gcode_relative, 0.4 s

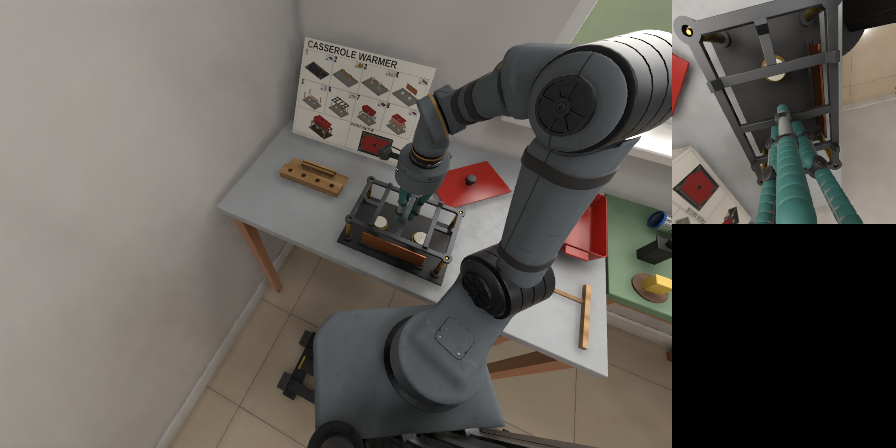R 404 -40 911, -1 0 -100, -100 0 1, 20. Base. Head -4 58. Camera 9 164 1519, 53 -4 -85, -7 -100 0

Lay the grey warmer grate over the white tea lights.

G91 G1 X0.1 Y0.4 Z-5.7 A0.0 B0.0 C0.0 S0.0
